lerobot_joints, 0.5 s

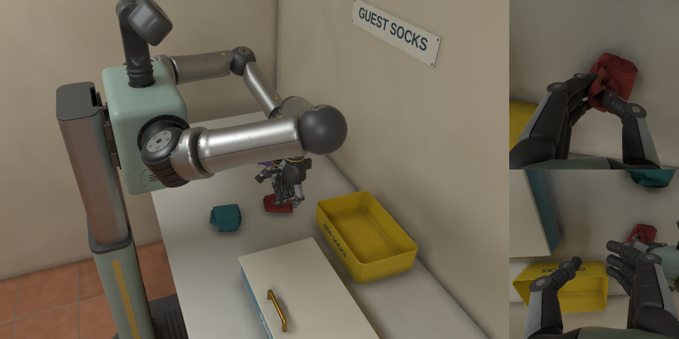R joints 116 36 -118 126 -65 9 85, 426 -144 182, 1 6 -100, -4 100 6, 38, tips 0 -29 145, 23 27 147, 0 27 146, -23 27 146. L joints 90 12 -111 99 -65 -3 88, 459 2 49, 0 -6 -100, -4 100 -6, 3, tips 0 12 145, 23 -3 145, 0 -8 148, -23 -2 146. Torso joints 758. Base. Camera -29 -1057 1017, 28 76 -58, 94 -35 -1
{"right_j1.pos": 115.9, "right_j2.pos": 36.3, "right_j3.pos": -117.7, "right_j4.pos": 126.3, "right_j5.pos": -65.1, "right_j6.pos": 9.4, "right_j7.pos": 85.0, "right_grip.pos": 30, "right_thumb_x.pos": 0.0, "right_thumb_y.pos": -28.5, "right_thumb_z.pos": 144.6, "right_index_x.pos": 23.0, "right_index_y.pos": 26.9, "right_index_z.pos": 146.6, "right_middle_x.pos": 0.0, "right_middle_y.pos": 27.0, "right_middle_z.pos": 146.3, "right_ring_x.pos": -23.0, "right_ring_y.pos": 26.5, "right_ring_z.pos": 146.3, "left_j1.pos": 90.3, "left_j2.pos": 12.3, "left_j3.pos": -111.3, "left_j4.pos": 99.2, "left_j5.pos": -65.5, "left_j6.pos": -3.2, "left_j7.pos": 88.5, "left_grip.pos": 2, "left_thumb_x.pos": 0.0, "left_thumb_y.pos": 12.3, "left_thumb_z.pos": 144.9, "left_index_x.pos": 23.0, "left_index_y.pos": -2.7, "left_index_z.pos": 145.3, "left_middle_x.pos": 0.0, "left_middle_y.pos": -8.4, "left_middle_z.pos": 148.2, "left_ring_x.pos": -23.0, "left_ring_y.pos": -1.5, "left_ring_z.pos": 145.6, "t1.pos": 757.7, "forward.pos": 0.0, "left.pos": 0.0, "turn_left.pos": 0.0}

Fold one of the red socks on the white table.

{"right_j1.pos": 116.3, "right_j2.pos": 36.4, "right_j3.pos": -117.4, "right_j4.pos": 126.5, "right_j5.pos": -65.3, "right_j6.pos": 9.9, "right_j7.pos": 85.1, "right_grip.pos": 31, "right_thumb_x.pos": 0.0, "right_thumb_y.pos": -28.7, "right_thumb_z.pos": 144.5, "right_index_x.pos": 23.0, "right_index_y.pos": 27.3, "right_index_z.pos": 146.6, "right_middle_x.pos": 0.0, "right_middle_y.pos": 27.1, "right_middle_z.pos": 146.2, "right_ring_x.pos": -23.0, "right_ring_y.pos": 26.2, "right_ring_z.pos": 146.1, "left_j1.pos": 91.2, "left_j2.pos": 10.7, "left_j3.pos": -111.8, "left_j4.pos": 98.6, "left_j5.pos": -64.9, "left_j6.pos": -2.2, "left_j7.pos": 89.5, "left_grip.pos": 36, "left_thumb_x.pos": 0.0, "left_thumb_y.pos": 35.5, "left_thumb_z.pos": 144.7, "left_index_x.pos": 23.0, "left_index_y.pos": -27.9, "left_index_z.pos": 146.2, "left_middle_x.pos": 0.0, "left_middle_y.pos": -28.3, "left_middle_z.pos": 146.7, "left_ring_x.pos": -23.0, "left_ring_y.pos": -27.9, "left_ring_z.pos": 146.8, "t1.pos": 753.8, "forward.pos": 0.0, "left.pos": 0.0, "turn_left.pos": 0.0}
